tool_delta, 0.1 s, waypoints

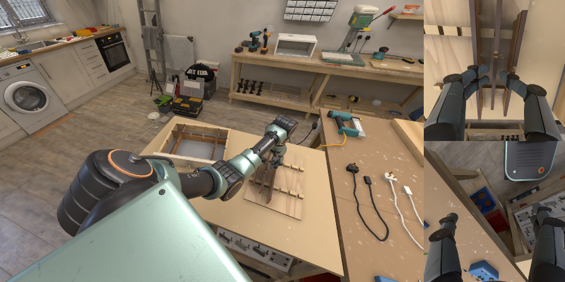R 312 660 -159, 6 100 -4, -66 7 75, 126, tips 0 -75 146, 12 74 147, -12 74 147. L 273 625 465, 0 100 -1, -92 0 39, 16, tips 0 17 145, 12 -16 146, -12 -16 146. Base. Head 49 45. Camera 721, 0 71 70, 100 0 0

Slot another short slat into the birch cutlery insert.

R500500500 L499500509500500500501t500500500i500501500m500500500 B500501500 E499500
